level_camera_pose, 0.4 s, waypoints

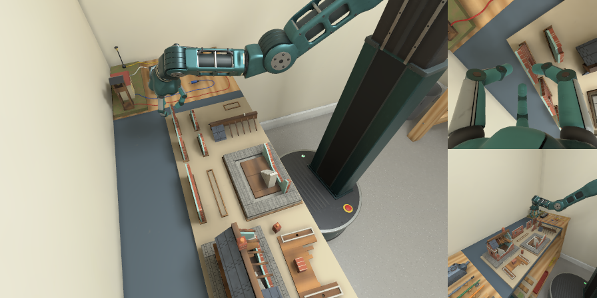R -214 584 633, -12 99 9, 73 15 -66, 40, tips 0 -29 152, 25 14 152, -24 14 152. Base. Camera 705, -3 80 60, 100 4 0
R446646408488599509573515434040t500500500i500500500m500500500 B500500500

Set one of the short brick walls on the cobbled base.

R447652408488599509573515434040t500501500i499500500m501500500
